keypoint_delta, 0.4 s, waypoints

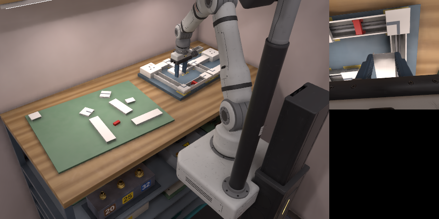R 108 777 1317, 0 100 -1, -72 -1 -69, 42. Base. Camera 1744, 2 61 79, 100 -4 0

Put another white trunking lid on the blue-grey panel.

R627504600494500495510501507
